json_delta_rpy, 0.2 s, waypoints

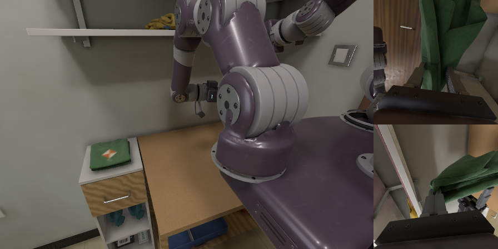R 421 -60 1275, 92 10 -39, -38 -4 -92, 4. L 431 -30 1116, -17 -98 -6, 99 -17 -1, 52. Base. Camera -142 380 1322, 84 -30 -46, -34 -94 0

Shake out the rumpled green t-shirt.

{"right": {"position": {"x": -0.3, "y": -0.2, "z": 0.3}, "rotation": {"roll": 0.0, "pitch": -0.2, "yaw": 0.0}, "grip": 0.00}, "left": {"position": {"x": -0.4, "y": 0.1, "z": 0.2}, "rotation": {"roll": 0.0, "pitch": 0.0, "yaw": 0.1}}, "base": {"forward": 0.0, "left": -0.1, "turn_left": 0.0}}
